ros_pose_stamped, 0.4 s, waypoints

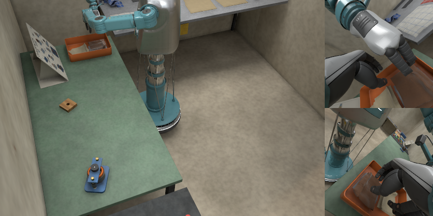R 448 -121 148, 1 1 -100, -43 90 0, 28, tips 15 25 125, 21 68 125, 4 68 125. L 516 -90 149, 1 1 -100, -43 90 0, 29, tips 15 -25 124, 21 -68 126, 4 -69 125. Base. Camera -96 1939 1512, 1 -68 -73, -100 -5 3
right_pose: {position: {x: 0.4478, y: -0.1208, z: 0.1484}, orientation: {x: -0.220, y: 0.975, z: 0.002, w: 0.005}}
right_gripper: {position: 0.0281}
right_thumb: {thumb_x: 0.0151, thumb_y: 0.0253, thumb_z: 0.1246}
right_index: {index_x: 0.0210, index_y: 0.0682, index_z: 0.1250}
right_middle: {middle_x: 0.0041, middle_y: 0.0684, middle_z: 0.1251}
left_pose: {position: {x: 0.5159, y: -0.0901, z: 0.1494}, orientation: {x: -0.223, y: 0.975, z: 0.002, w: 0.003}}
left_gripper: {position: 0.0288}
left_thumb: {thumb_x: 0.0150, thumb_y: -0.0248, thumb_z: 0.1242}
left_index: {index_x: 0.0207, index_y: -0.0683, index_z: 0.1258}
left_middle: {middle_x: 0.0043, middle_y: -0.0688, middle_z: 0.1253}
base: {forward: 0.0000, left: 0.0000, turn_left: 0.000}

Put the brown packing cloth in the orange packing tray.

right_pose: {position: {x: 0.4471, y: -0.1205, z: 0.1770}, orientation: {x: -0.222, y: 0.975, z: 0.002, w: 0.004}}
right_gripper: {position: 0.0282}
right_thumb: {thumb_x: 0.0149, thumb_y: 0.0246, thumb_z: 0.1246}
right_index: {index_x: 0.0211, index_y: 0.0686, index_z: 0.1245}
right_middle: {middle_x: 0.0040, middle_y: 0.0688, middle_z: 0.1250}
left_pose: {position: {x: 0.5156, y: -0.0907, z: 0.1786}, orientation: {x: -0.223, y: 0.975, z: 0.002, w: 0.002}}
left_gripper: {position: 0.0286}
left_thumb: {thumb_x: 0.0148, thumb_y: -0.0245, thumb_z: 0.1244}
left_index: {index_x: 0.0214, index_y: -0.0689, index_z: 0.1256}
left_middle: {middle_x: 0.0038, middle_y: -0.0694, middle_z: 0.1259}
base: {forward: 0.0000, left: 0.0003, turn_left: 0.000}
